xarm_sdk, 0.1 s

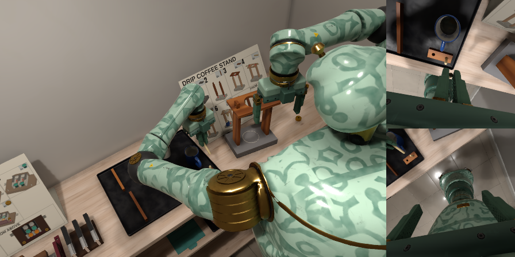R 293 26 1232, 0 0 -100, 0 -100 0, 110. L 460 210 1000, -13 -8 -99, 40 -92 2, 8. Base. Camera -245 353 1824, 68 -11 -72, -25 -96 -9
right.set_servo_cartesian([293.4, 26.2, 1232.5, 179.9, -0.1, -0.1])
right.set_gripper_position(850)
left.set_servo_cartesian([459.9, 210.2, 1000.4, 179.0, 8.6, 23.4])
left.set_gripper_position(61)
base.move(0.0, 0.0, 0.0)

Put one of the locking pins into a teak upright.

right.set_servo_cartesian([293.3, 26.4, 1232.5, 180.0, 0.0, -0.1])
left.set_servo_cartesian([471.5, 195.8, 1014.8, 179.0, 17.4, 36.4])
left.set_gripper_position(0)
base.move(0.0, 0.1, 0.0)
